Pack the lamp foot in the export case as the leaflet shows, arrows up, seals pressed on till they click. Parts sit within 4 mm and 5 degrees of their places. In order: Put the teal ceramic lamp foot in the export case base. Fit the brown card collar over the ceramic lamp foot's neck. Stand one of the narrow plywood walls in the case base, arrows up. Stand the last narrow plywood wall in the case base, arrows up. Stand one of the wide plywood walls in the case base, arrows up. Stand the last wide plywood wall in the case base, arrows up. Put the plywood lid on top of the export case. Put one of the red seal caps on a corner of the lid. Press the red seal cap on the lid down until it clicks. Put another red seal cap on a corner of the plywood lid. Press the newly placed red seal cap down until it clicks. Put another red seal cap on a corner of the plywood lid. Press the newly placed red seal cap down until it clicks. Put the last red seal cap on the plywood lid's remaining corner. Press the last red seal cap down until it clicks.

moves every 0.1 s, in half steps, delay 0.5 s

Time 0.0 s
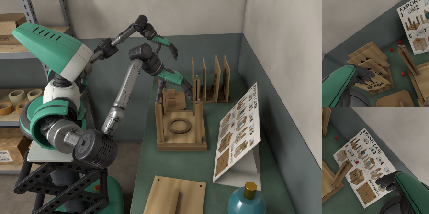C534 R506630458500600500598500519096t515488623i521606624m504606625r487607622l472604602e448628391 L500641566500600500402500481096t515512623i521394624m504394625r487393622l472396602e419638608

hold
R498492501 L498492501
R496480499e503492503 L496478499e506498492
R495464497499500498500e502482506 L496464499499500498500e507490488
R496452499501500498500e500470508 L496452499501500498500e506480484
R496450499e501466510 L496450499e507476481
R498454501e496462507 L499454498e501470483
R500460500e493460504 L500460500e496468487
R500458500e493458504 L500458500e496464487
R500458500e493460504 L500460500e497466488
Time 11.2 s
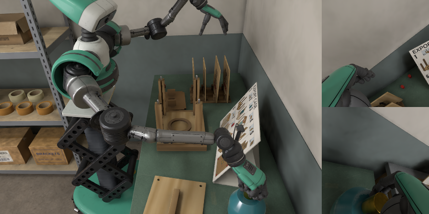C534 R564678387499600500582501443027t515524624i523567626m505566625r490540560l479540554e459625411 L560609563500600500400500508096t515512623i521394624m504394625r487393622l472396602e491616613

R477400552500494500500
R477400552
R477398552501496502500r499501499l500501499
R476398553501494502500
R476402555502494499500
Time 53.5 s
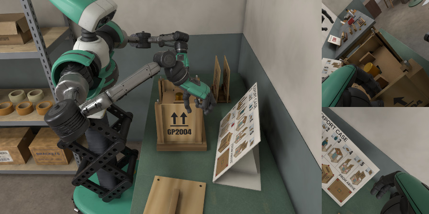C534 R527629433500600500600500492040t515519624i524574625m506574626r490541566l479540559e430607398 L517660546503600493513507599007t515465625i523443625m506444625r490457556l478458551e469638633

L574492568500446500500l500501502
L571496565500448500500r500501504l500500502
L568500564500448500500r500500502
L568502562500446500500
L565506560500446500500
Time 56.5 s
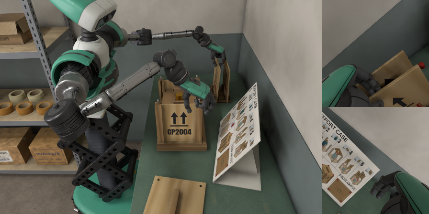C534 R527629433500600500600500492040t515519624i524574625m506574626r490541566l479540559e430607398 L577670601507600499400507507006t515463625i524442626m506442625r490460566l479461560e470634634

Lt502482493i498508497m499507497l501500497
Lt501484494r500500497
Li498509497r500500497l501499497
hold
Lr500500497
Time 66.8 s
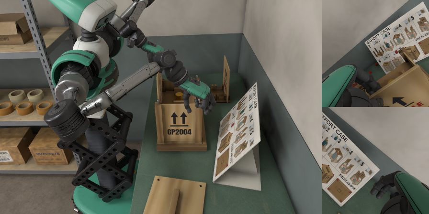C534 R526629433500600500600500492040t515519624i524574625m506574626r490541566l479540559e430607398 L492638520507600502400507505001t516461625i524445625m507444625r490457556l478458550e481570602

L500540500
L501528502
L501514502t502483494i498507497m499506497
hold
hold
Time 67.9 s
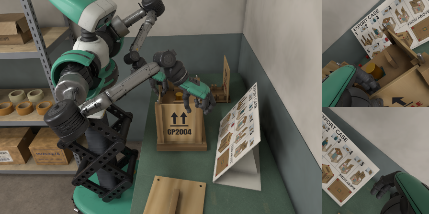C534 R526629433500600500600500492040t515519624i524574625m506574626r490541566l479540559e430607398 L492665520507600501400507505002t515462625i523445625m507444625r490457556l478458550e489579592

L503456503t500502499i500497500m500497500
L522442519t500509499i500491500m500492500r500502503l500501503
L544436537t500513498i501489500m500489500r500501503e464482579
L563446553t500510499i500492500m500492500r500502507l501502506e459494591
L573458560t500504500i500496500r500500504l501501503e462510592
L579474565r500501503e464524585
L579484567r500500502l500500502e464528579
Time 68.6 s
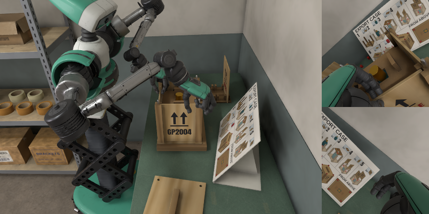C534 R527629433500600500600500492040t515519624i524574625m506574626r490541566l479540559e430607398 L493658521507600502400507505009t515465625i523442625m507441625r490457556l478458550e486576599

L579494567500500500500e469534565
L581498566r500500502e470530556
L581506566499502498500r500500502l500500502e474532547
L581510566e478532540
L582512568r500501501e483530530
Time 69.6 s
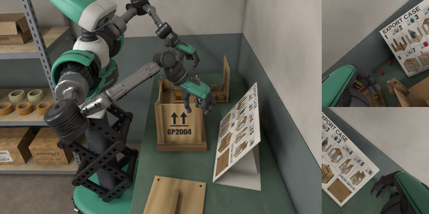C534 R526629433500600500600500492040t515519624i524574625m506574626r490541566l479540559e430607398 L534647555507600501400507506028t515475624i523432625m507432625r490459565l478460559e469588634

L581512566499500498500
L579514565
L581512564
L581512566
L581512564499500498500
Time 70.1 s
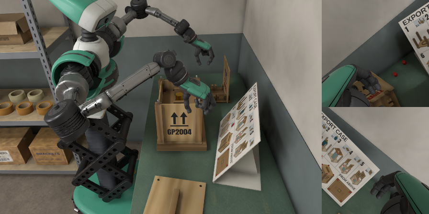C534 R527629433500600500600500492040t515519624i524574625m506574626r490541566l479540559e430607398 L556651574507600500400507506028t515475624i523432625m507432625r490460566l479460560e469592636

L575512560
L554516543
L532518524
L515510508
hold
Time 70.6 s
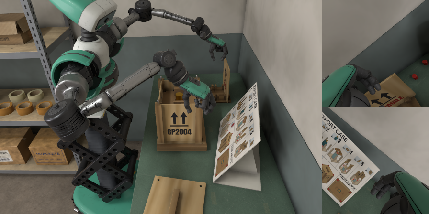C534 R527629433500600500600500492040t515519624i524574625m506574626r490541566l479540559e430607398 L579655592507600500400507506028t515475624i523432625m507432625r490460566l479460560e476597631

hold
hold
hold
hold
L502512499500502500500t500495500i500504500m500504500e503496495
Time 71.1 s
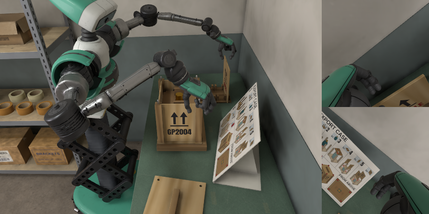C534 R527629433500600500600500492040t515519624i524574625m506574626r490541566l479540559e430607398 L589659601507600500400507506028t515475624i523432625m507432625r490460566l479460560e481601627

L504524499e505506495
L506536498500502500500i500504500m500504500e507516494
L504546501t500496500i500504500m500505500e509518493
L502536501i500504500
L500528500t499496500i500504500m500505500
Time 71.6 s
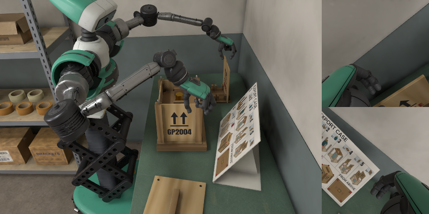C534 R527629433500600500600500492040t515519624i524574625m506574626r490541566l479540559e430607398 L589660601507600500400507507027t515474624i523433625m507432625r490460566l479460560e481600627

L498514501t499496500i500505500m500505500
Lt500496500i500504500m500505500
L500498500t500496500i500505500m500505500
Lt500496500i500505500m500505500
Lt500496500i500505500m499505500
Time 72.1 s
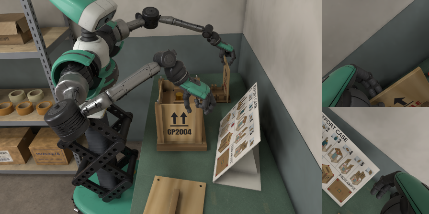C534 R527629433500600500600500492040t515519624i524574625m506574626r490541566l479540559e430607398 L590669601507600500401507508013t515468624i523439625m507440625r490460566l479460560e483604625

Lt500499500i500503500m499501500
Lt501493498i499502499m499503498r500500499l500500499
Lt501487495i499504498m500505497r500500497l500500497
Lt502484494i499505497m500506496
Li499506497r500500497
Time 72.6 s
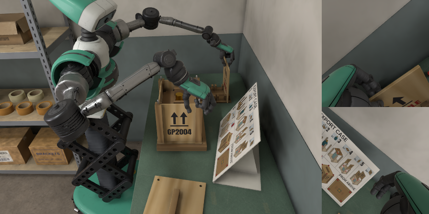C534 R527629433500600500600500492040t515519624i524574625m506574626r490541566l479540559e430607398 L590670601507600500401507508003t515464625i524446626m507446626r490460566l479460560e483604625

L500496500i498507497m499508496r500500497l501499498
L500478500l501499498
L497456497r500500497l501499498
L486436479498500501500r500500497l500500498
L472424460496500501500
L461422444496500501500t501486495r500499497l500500498e477458513
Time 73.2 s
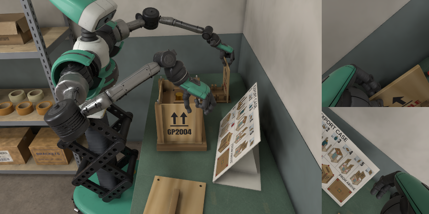C534 R527629433500600500600500492040t515519624i524574625m506574626r490541566l479540559e430607398 L590670601507600500401507508001t515462624i524446625m507446625r490460562l479460556e483605625

L455428436496500501500e478458510
L454432434496500501500e481464507
L454436434496500501500r500499499l500499498e485470504
L454432432496502501500e487468499
L452434433494502502500e491470496
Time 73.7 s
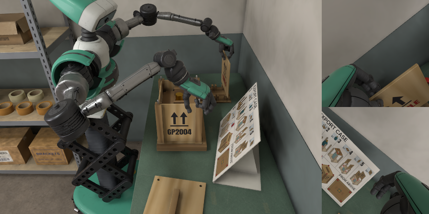C534 R527629433500600500600500492040t515519624i524574625m506574626r490541566l479540559e430607398 L585654593507600498401507508001t515462624i523446625m506446625r490460559l479460553e479597628

L454432432r499499499
L454432434496500501500
L454434434496500501500
L454434434494500502500
L454432434e498464478
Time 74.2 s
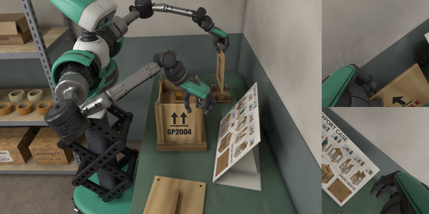C534 R527629433500600500600500492040t515519624i524574625m506574626r490541566l479540559e430607398 L572636575507600494401508508001t515462624i523446625m506446625r490459557l478458551e474588629

L454432434496500501500e497460474
L454432434496500501500e498462471
L454432434496500501500e498464470
L454434434494500502500e499464467
L454436434e498466465
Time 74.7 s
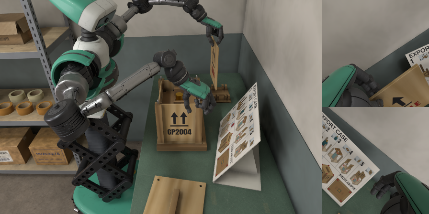C534 R527629433500600500600500492040t515519624i524574625m506574626r490541566l479540559e430607398 L560618556507599490401508507001t515462624i523446625m506446625r490458556l478458551e473580626

L451438431496500501500e497466461
L451452429494500502500e498470463
L454486432492500502500e501480473
L459522443492500502500e503490482
L476540465e505502495
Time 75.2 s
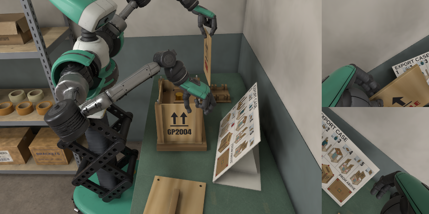C534 R527629433500600500600500492040t515519624i524574625m506574626r490541566l479540559e430607398 L548600538506599487400507506001t515462624i523446625m506446625r490458556l478458551e473570617

L493540490e505508503
L500524500
L501506502498500499500t500486495m500507497r500499500
L498498501
hold
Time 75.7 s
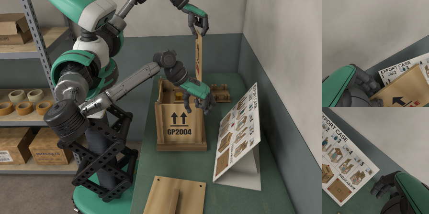C534 R526629433500600500600500492040t515519624i524574625m506574626r490541566l479540559e430607398 L536599522505598482400506506001t515462624i523446625m506446625r490458556l478458551e473565610

L498500501500502500500
L499504504500506500500
L498508507498508499500
L497512505
L499514502
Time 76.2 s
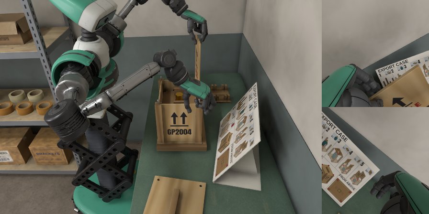C534 R526629433500600500600500492040t515519624i524574625m506574626r490541566l479540559e430607398 L536602521506598481400507506001t515462624i523446625m507446625r490457556l478458551e473566611

L499516502
L499516504
L502508508502500499500
L507502509504500499500
L510498506
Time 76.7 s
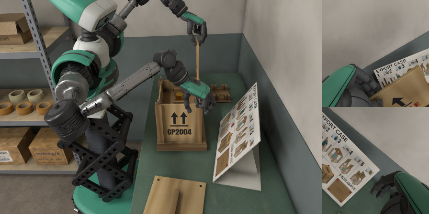C534 R527629433500600500600500492040t515519624i524574625m506574626r490541566l479540559e430607398 L536605522505598479401508510001t515462624i523446625m507446625r490457556l478458551e474568614

L515498502502500499500
L516498499502500499500
L514500498
L498502494506500500500
L482506488512500499500e496482480
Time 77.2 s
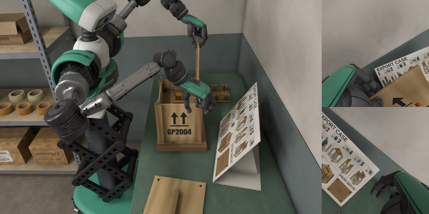C534 R527629433500600500600500492040t515519624i524574625m506574626r490541566l479540559e430607398 L537608524506598481401508510001t515462624i523446625m507446625r490457556l478458551e474569614

L479506485512500499500
L484506486510500499500
L491504490506500498500
hold
hold
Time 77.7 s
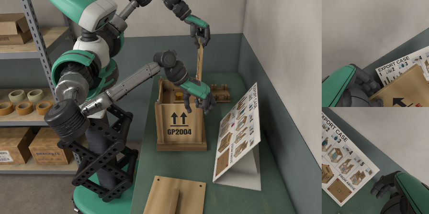C534 R527629433500600500600500492040t515519624i524574625m506574626r490541566l479540559e430607398 L539609523506599487401508511001t515462624i523446625m507446625r490457556l478458551e475568611

hold
L502500499500498500500
L504504499500494500500
L504508499
L502506499
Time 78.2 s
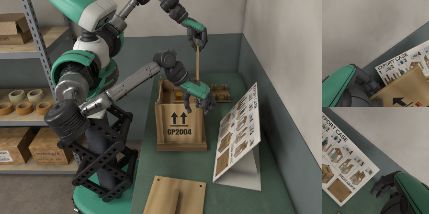C534 R527629433500600500600500492040t515519624i524574625m506574626r490541566l479540559e430607398 L536610521507599491401508511001t515462624i523446625m507446625r490457556l478458551e475566608

L501506502
L499506502i499507498m498508496
hold
hold
hold
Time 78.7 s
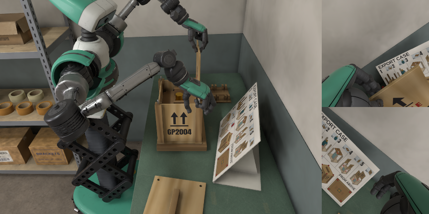C534 R527629433500600500600500492040t515519624i524574625m506574626r490541566l479540559e430607398 L537612521507599492401508508001t515462624i523446625m507446625r490457556l478458551e476566607

L499508488506500500500
L498520480512500499500
L498544480512500499500
L499564488508500498500e512504478
L498582494e515512485
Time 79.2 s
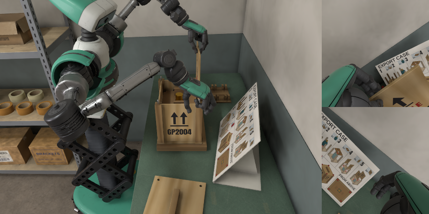C534 R527629433500600500600500492040t515519624i524574625m506574626r490541566l479540559e430607398 L537613521507599492401508508001t515462624i524446626m506446625r490457556l478458551e476566607

L500592500e520520490
L501600502500500500500e524528491
L498598501e524528489
L498598501e525530485
L500592500e524530483
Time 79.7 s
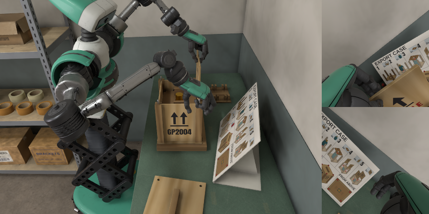C534 R527629433500600500600500492040t515519624i524574625m506574626r490541566l479540559e430607398 L537627517508600499401508509001t515462624i524446626m506446625r490457556l478458551e479567601

L498578501
L498558501
L501540502
L501528502
L498514501
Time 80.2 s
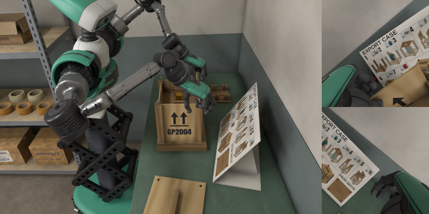C534 R527629433500600500600500492040t515519624i524574625m506574626r490541566l479540559e430607398 L537654517508600499401508509001t515462624i524446626m506446625r490457556l478458551e486575597

L498504501
hold
hold
R494516493500502500500t500497500i500503500m500503500 L501500502t500490497i499505498m500506497
R488536487t500495500i500505500m500505500 L501498502t500497499i500502499m500502499
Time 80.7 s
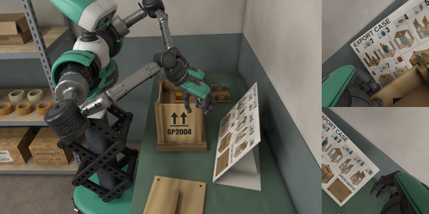C534 R527629433500600500600500492040t515519624i524574625m506574626r490541566l479540559e430607398 L537664517509600499401509509001t514462624i524446626m506446625r490457556l478458551e489580595

R481560478500504500500t500496500 L500496500t500501500i500499500m500499500
R475576472 L500492500t500501500i500498500
R472584466500504500500 L500476500t500501500i500498500m500498500e492484500
R469586465500506500500 L497458505500502500500t500502500i500497500m500497500
R470588467499506498500 L491448527501512502500t500505500i500493500m500493500r500501501l500501501
R472588466499506498500 L484448554501526502500t500510500i500489500m500488500r500500503
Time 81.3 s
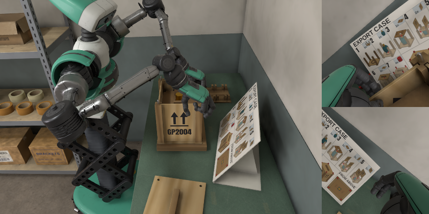C534 R525634431500600500600500491047t515516624i524578625m506578626r490541566l479540559e425609397 L537664517508600499401508509002t515463624i524446625m506446626r490457556l478458551e489580596

R472586468 L479458579501536502500t500515500i500485500m500485500r500501504l500501504
R471586471500504500500 L474470593503542503500i500488500m500488500r500502507l501501503
R470588469500506500500 L473476595503544503500t500507500l501501506e431540624
R471588465500506500500 L472478593501544504500r500501505e428566618
R473588464500506500500 L472478593501544504500r500500502l500501504e424578605
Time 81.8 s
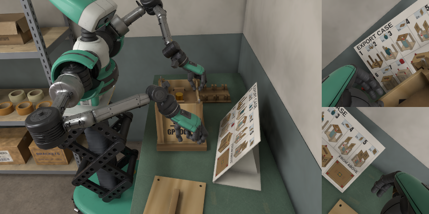C534 R517659422500600500599500486049t515515624i524579625m506579626r490541566l479540559e412612397 L536655521508600499402508516012t515468624i524440625m506440626r490458557l478459551e484576606

R472586466500506500500 L475478594503546503500r500500502l500500502
R472586468500504500500e499508498 L474478597504546505500
R475582470500504500500 L474478597504544505500
R483562478 L474478593503544503500
R488544489498502501500 L477480588503542503500
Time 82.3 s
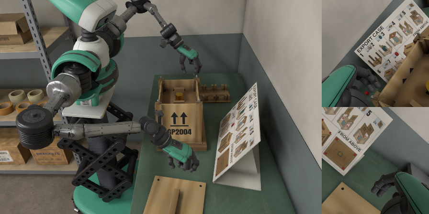C534 R510683413500600500598500482049t515515624i524579625m506579626r490541566l479540559e405612398 L529647546505600498415505552040t514481625i524426625m506426626r490460565l479461558e464589638

R495522495 L480484570502534506500
L487488548502524506500
L494494524
hold
hold
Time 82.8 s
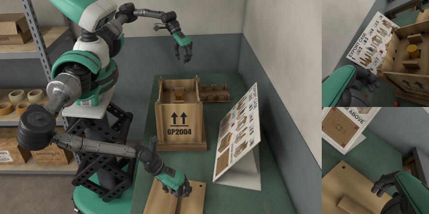C534 R504703405500600500598500478049t515515624i524579625m506579626r490541566l479540559e407614398 L521641572502600499443502582040t514481625i524426625m506426626r490460566l478461559e445604650

hold
hold
hold
L501500502
hold
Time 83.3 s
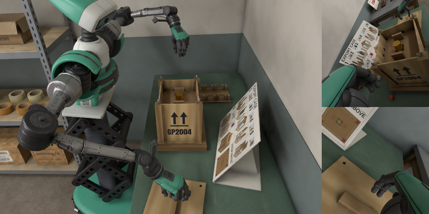C534 R503705405500600500598500478049t515515624i524579625m506579626r490541566l479540559e407614398 L519639580500600500456500590040t514481625i524426625m506426626r490460566l478461559e443606651

hold
L500500500
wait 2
R500512500500502500500t500506500i500495500m500494500
R499526502
R499540502502502499500i500495500m500494500
R498546501t500504500i500495500m500494500 L500500500
R498542501500502500500t500503500i500495500m500494500
R500530500t500503500i500496500m500494500
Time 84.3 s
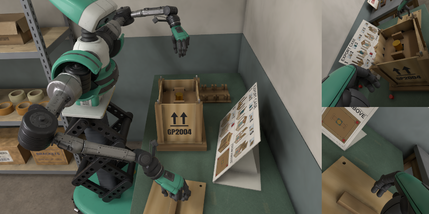C534 R503705405500600499597500478049t515515624i524579625m506579626r490541566l479540559e408614397 L519639581499600500455500590040t514481625i524426625m506426626r490460566l478461559e443606651

R500514500t500504500i500495500m500494500
Rt500504500i500496500m500494500
Rt500504500i500495500m500494499
Rt500504500i500495500m500494499
Rt499500500i500495500m500499499
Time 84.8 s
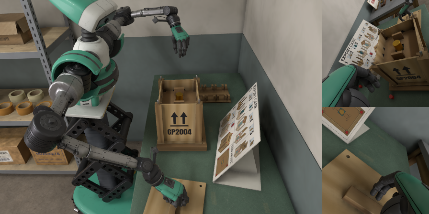C534 R503716405500600500597500476032t515522624i524571625m506569626r490541566l479540559e414616397 L519639581499600500455500590040t514481625i524426625m506426626r490460566l478461559e443606651

Rt500499500i500495500
Rt500506498i499498499m500496498
Rt501518496i499494498m499491497r500500498l500500499
Rt502527491i498490496m499487495r500500497l500500497
Rt503528490i498488496m499486494
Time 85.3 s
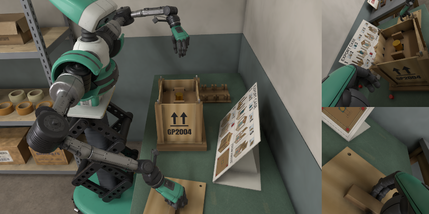C534 R503717405500600500597500476022t515526625i524564625m507563626r490541566l479540559e414616397 L519639581499600500455500590040t514481625i524426625m506426626r490460566l478461559e443606651

Rt503528490i498487496r500500497
Rm499485494r500500497l501501498
R500496500l501501498
R500478500r500500497l501501498
R501454504
R503428518500498500500m500486494r500501497l500500498
